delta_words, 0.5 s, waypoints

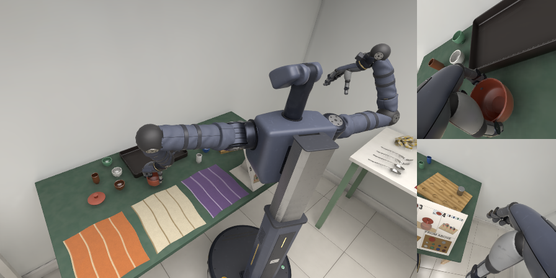R 659 438 1076, -11 99 -9, -47 3 88, 96, tips 15 -12 123, 21 106 124, 4 106 125, -13 107 122, -28 104 102. L -223 913 864, 0 100 0, 85 0 -52, 72, tips 16 -5 124, 23 -95 127, 6 -88 125, -10 -40 60, -21 -40 54. Base. Camera 1760, 4 59 80, 100 -7 0

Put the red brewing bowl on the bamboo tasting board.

R right 0t500500500i500500500 L right 1 up 36 away 1 close 15t500484500i500501500m500512498r500499497l500499497 B500500500
